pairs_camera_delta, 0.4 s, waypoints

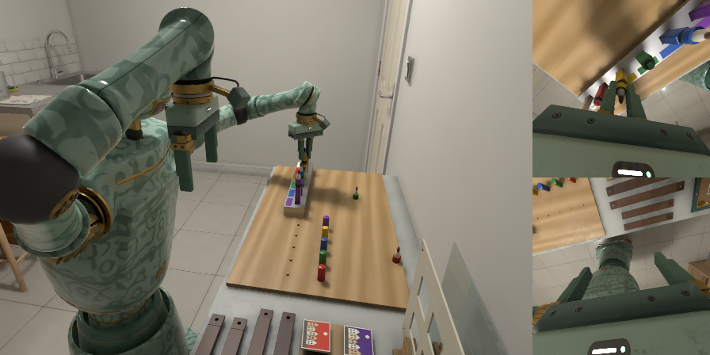R -116 -16 608, 0 90 43, -20 43 -88, 110. L 135 -76 1208, 1 90 43, -90 19 -38, 18. Base. Camera 590, -1 -90 -43

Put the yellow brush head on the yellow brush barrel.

R: position x=+1 y=+0 z=+0 | L: position x=+1 y=+2 z=+1 rotation rx=+0.0 ry=-0.2 rz=+0.5 grip=+15 | base forward=+0 left=+0 turn_left=+0.0
